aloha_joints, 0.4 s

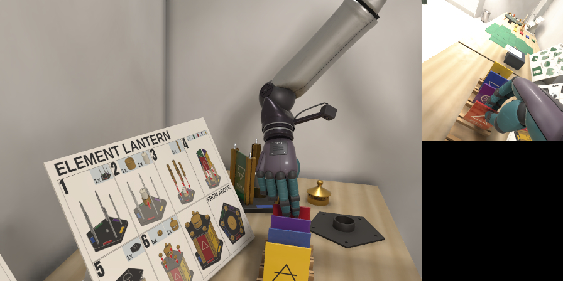R joints 2 32 -2 108 47 62 -120, 423 98 931, -18 5 -98, 3 100 5, 0, tips 15 39 124, 24 52 125, 6 52 125, -10 40 61, -21 40 55. Torso joints 685. Base. Camera 432 821 1255, 20 -94 -26, -98 -21 3
[0.032, 0.561, -0.042, 1.887, 0.823, 1.087, -2.101, 0.00, 0.015, 0.039, 0.124, 0.024, 0.052, 0.125, 0.006, 0.052, 0.125, -0.010, 0.040, 0.061, -0.021, 0.040, 0.055, 0.685, 0.000, 0.000, 0.000]

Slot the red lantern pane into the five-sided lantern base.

[0.072, 0.358, -0.094, 1.915, 0.822, 1.158, -1.903, 0.00, 0.016, 0.049, 0.120, 0.022, 0.047, 0.123, 0.006, 0.047, 0.123, -0.010, 0.041, 0.057, -0.021, 0.041, 0.052, 0.685, 0.000, 0.000, 0.000]
